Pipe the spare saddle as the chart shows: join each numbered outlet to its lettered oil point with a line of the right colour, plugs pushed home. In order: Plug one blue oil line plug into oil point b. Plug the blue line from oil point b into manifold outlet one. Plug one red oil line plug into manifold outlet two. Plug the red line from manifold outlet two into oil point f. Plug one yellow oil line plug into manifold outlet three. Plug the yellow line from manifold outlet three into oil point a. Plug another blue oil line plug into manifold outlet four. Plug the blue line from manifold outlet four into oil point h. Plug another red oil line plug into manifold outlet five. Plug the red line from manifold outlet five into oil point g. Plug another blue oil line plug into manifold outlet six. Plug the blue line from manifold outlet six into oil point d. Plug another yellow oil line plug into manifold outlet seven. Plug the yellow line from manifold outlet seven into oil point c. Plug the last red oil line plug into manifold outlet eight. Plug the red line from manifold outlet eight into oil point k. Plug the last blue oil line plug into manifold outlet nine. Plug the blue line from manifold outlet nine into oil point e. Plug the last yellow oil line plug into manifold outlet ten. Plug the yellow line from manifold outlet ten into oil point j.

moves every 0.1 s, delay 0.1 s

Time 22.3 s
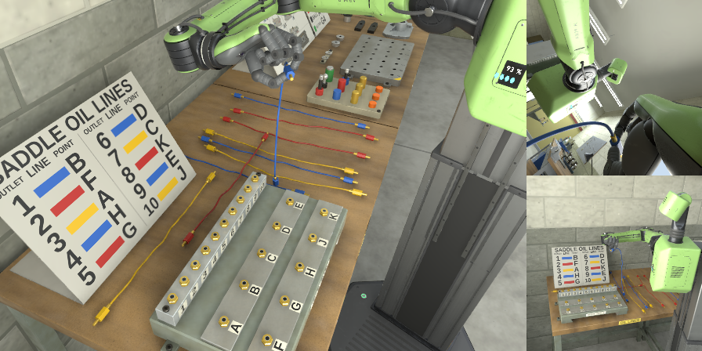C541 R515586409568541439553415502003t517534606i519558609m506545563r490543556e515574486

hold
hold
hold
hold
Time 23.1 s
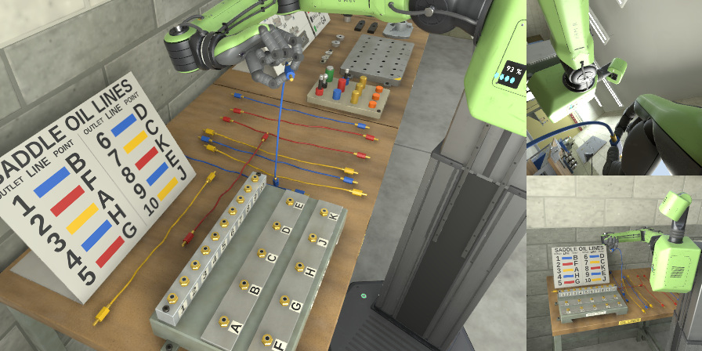C541 R516586409568541439552415501003t518534606i519558608m506545563r490543556e515574486

R509517467506514486500
R507520462507518483500t501511494i501490493
R504523461507520482500t501513493i502488492
R501525463507521481500t501515491i502486491
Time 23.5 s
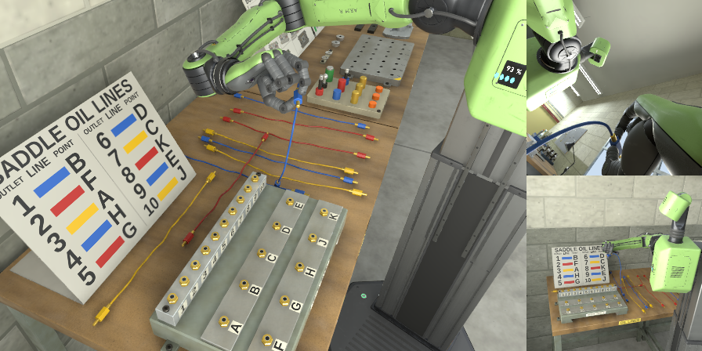C541 R519592396563533430534407486003t519534607i519558608m506545563r490543556e519586487

R496526466508522481500t501517490i502485490
R493528469508522481500t502518489i500483488
R491529473508522482500t503519489i500482488
R489530475508522482500
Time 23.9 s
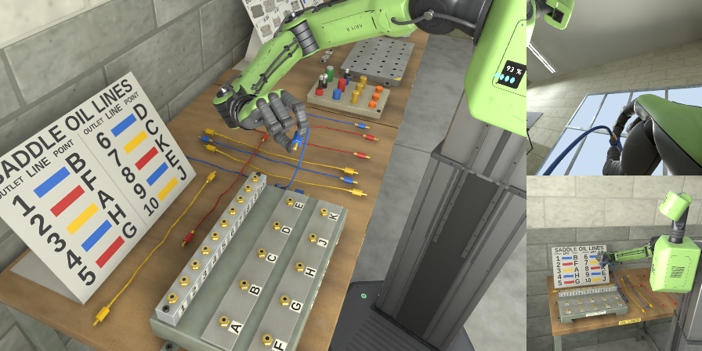C541 R517603381547526416500405470002t518534606i520558608m506545563r490543556e528601487

R488530477508522481500t502520488
R487529479509522481500
R486530482509521481500
R486531485509521481500
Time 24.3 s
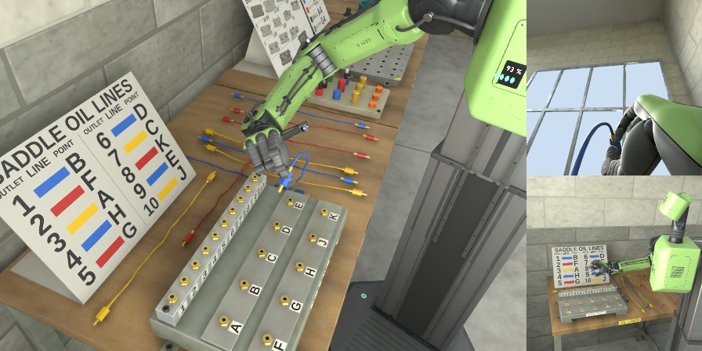C541 R512615371526527407464414465002t520534607i519558608m506545563r490543556e540614486

R486530486509521481500
R486529488509521481500
R487530490510520480500
R487531491510519480500
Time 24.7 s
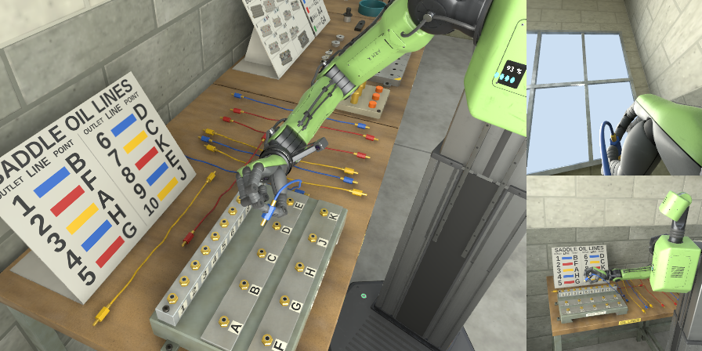C541 R505628365506534406432433471002t520534607i519558608m506545563r490543556e553625481

R487530492510518480500
R488529492511518479500
R489529494512517479500
R491529495512516479500
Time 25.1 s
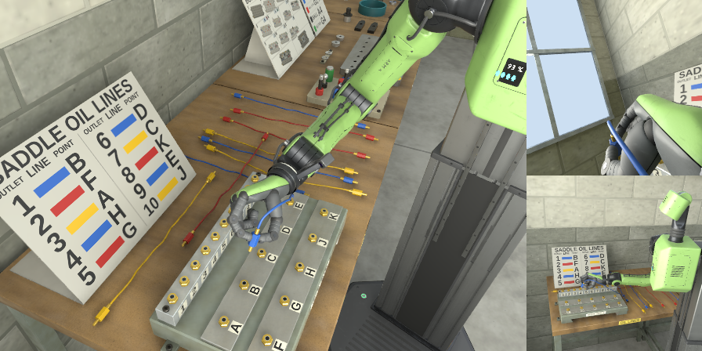C541 R499642362493548413409461485002t520534607i519558608m506545563r490543556e562634470

R492527495512514480500
R494523496511512482500t500521487i504481487
R496518497509509485500
R498512498507507489500
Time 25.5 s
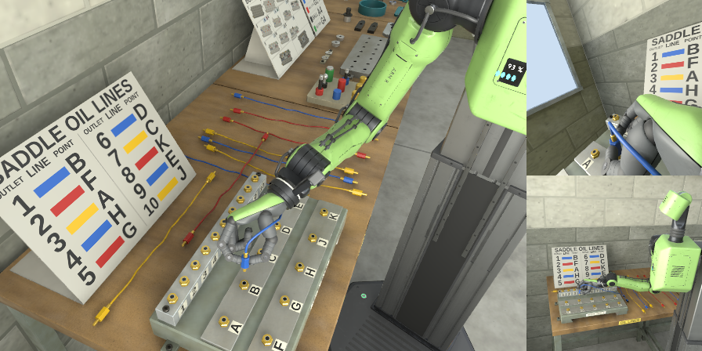C541 R496654361492564423400490502002t520534607i519558608m506545563r490543556e565640457

R499506499t501519489i504483489
R499502500502501499500t501514492i503486492m500501499r500500499
Rt500510495i502490495
hold
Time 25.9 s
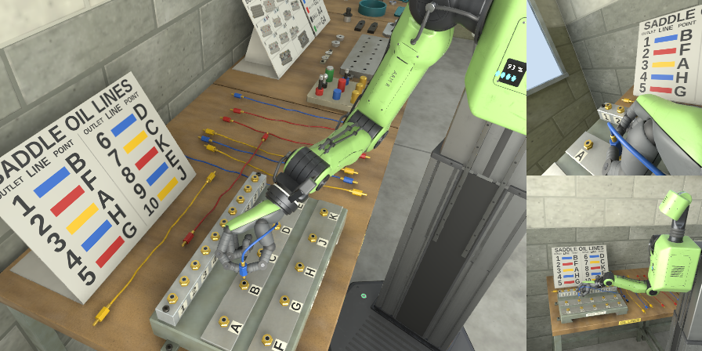C541 R495657360495569428400500508003t519534607i518558608m506545563r490543556e565641452

hold
Rr500500501
R500499501
hold
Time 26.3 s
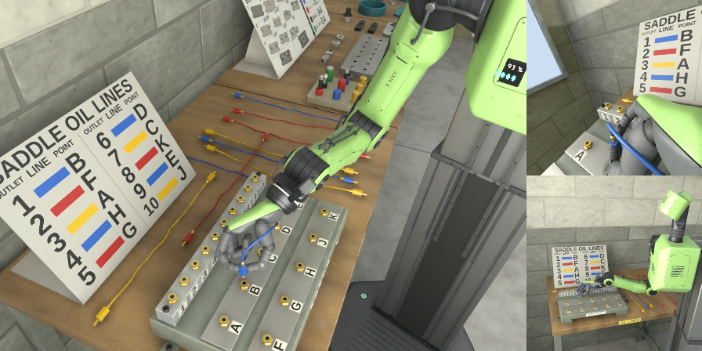C541 R495657360495569428400500507003t518534607i519558608m506546562r490543555e565641452

hold
hold
R502504498499499500500
R503508497499499501500
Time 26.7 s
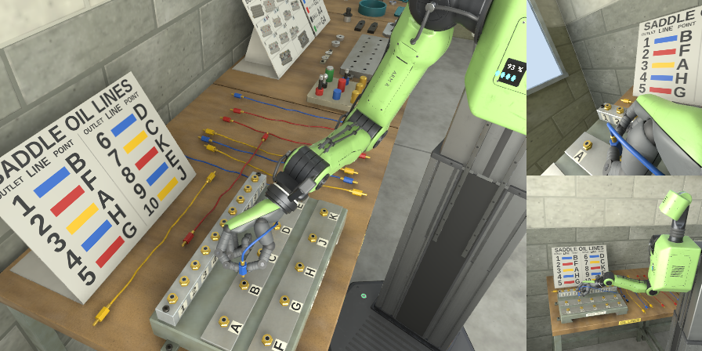C541 R495657361494569428400500507003t518534607i519558608m506546562r490543556e565641453

R502508498499499501500
R500506499
R500506499
R500506500500500500500
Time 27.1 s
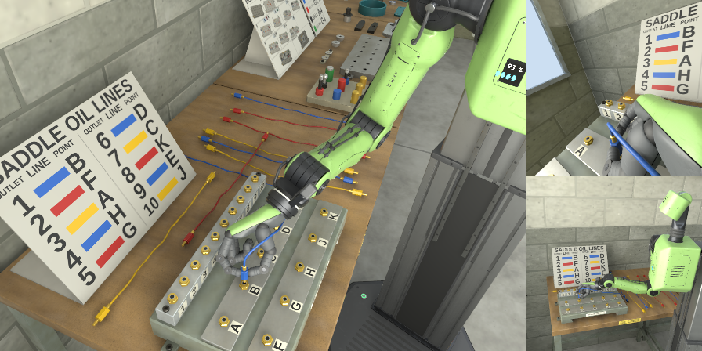C541 R496660360495568427400499506003t518534607i519558608m506546562r490543556e566641453

R500506500
R500506500501500500500
R500505500504499500500t501513494i502488493m500499501
R500504500508499500500t501514493i502486492
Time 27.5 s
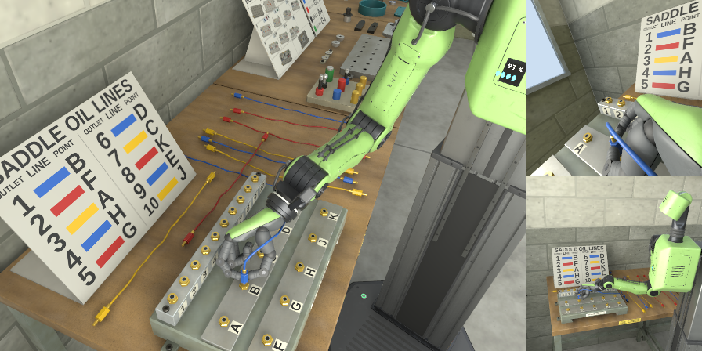C541 R496662360495568427400499505003t518534606i519558608m506546562r490543556e567641452

R500503500510498499500t501516491i503484490
R500502500509498499500t501518490i503483489
R500504501t501520488i501482487
R501507502502499500500t502518490i502483489
